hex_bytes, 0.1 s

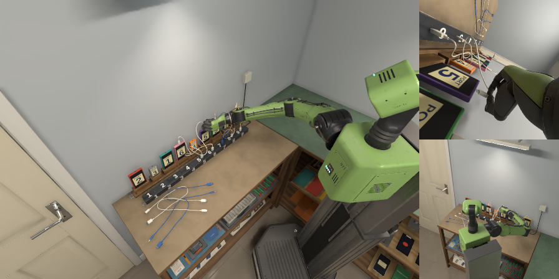R -64 842 951, -88 17 44, -45 -1 -89, 0, tips 15 39 106, 20 51 109, 7 45 64, -10 43 57. Base. Camera 1041, -2 72 70, 100 3 0

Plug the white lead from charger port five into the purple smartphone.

8077FF7FD800800800FFF80480E7F9800800800800800800800800800800800800
